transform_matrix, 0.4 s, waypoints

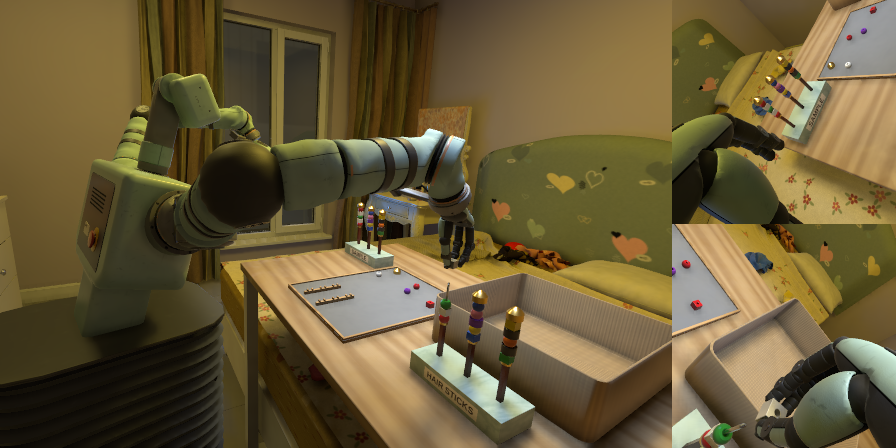R 422 -557 1009, -1 0 -100, 100 -5 -1, 11, tips 13 27 105, 18 50 106, 3 52 105. L 530 240 1078, 0 0 -100, -77 64 0, 81, tips 13 10 103, 18 -89 104, 3 -90 105. Base. Camera -140 -858 1209, 66 71 -23, 74 -67 5
right matrix: 0.053 0.999 -0.006 0.422 0.999 -0.053 0.000 -0.557 -0.001 -0.006 -1.000 1.009; gripper: 0.011; thumb: 0.013 0.027 0.105; index: 0.018 0.050 0.106; middle: 0.003 0.052 0.105
left matrix: -0.640 -0.769 0.000 0.530 -0.769 0.640 -0.002 0.240 0.002 -0.002 -1.000 1.078; gripper: 0.081; thumb: 0.013 0.010 0.103; index: 0.018 -0.089 0.104; middle: 0.003 -0.090 0.105
base: 0.000 0.000 0.000

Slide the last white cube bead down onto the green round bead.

right matrix: 0.105 0.994 -0.007 0.422 0.994 -0.105 0.001 -0.556 0.000 -0.007 -1.000 0.997; gripper: 0.000; thumb: 0.015 0.039 0.102; index: 0.017 0.041 0.103; middle: 0.004 0.049 0.104
left matrix: -0.640 -0.769 0.000 0.530 -0.769 0.640 -0.002 0.240 0.001 -0.002 -1.000 1.078
